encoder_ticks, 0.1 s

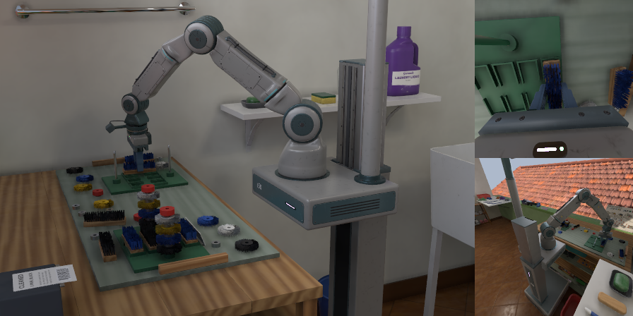R joints 32 44 -17 93 8 40 -48, 458 -413 933, -2 -13 -99, -2 -99 13, 29. Torso joints 575. Base. Camera 896 1451 1465, -38 -89 -26, -92 40 -2
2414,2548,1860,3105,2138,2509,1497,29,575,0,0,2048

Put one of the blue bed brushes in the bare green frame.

2401,2556,1848,3098,2127,2521,1510,0,575,0,0,2048
